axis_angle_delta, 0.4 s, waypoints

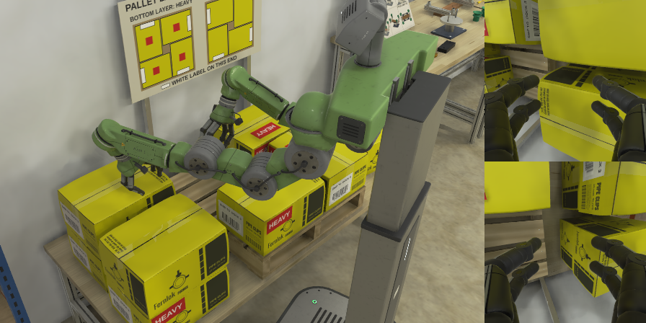R 571 -63 437, 11 41 -91, 22 88 42, 62, tips 18 -37 148, 18 41 147, -18 41 147, -18 -45 147. L 642 224 437, -11 -41 -91, 22 88 -42, 66, tips 20 41 147, 18 -41 146, -18 -41 146, -18 45 146. Base. Camera -355 1209 1529, 43 -68 -60, -85 -53 0

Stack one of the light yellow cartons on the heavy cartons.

right position: 0.1 0.2 0.0; rotation: -0.16 0.52 -0.84 0.5; gripper: 6.2; thumb: 0.0 -0.1 -0.1; index: 0.0 0.0 0.0; middle: 0.0 0.0 0.0; ring: 0.0 0.0 0.0
left position: 0.0 0.1 -0.1; rotation: -0.67 0.74 -0.03 0.1; gripper: 6.6; thumb: 0.0 0.0 0.0; index: 0.0 0.0 -0.1; middle: 0.0 -0.1 0.0; ring: 0.0 -0.1 0.0
base: 9.0 6.0 -0.1
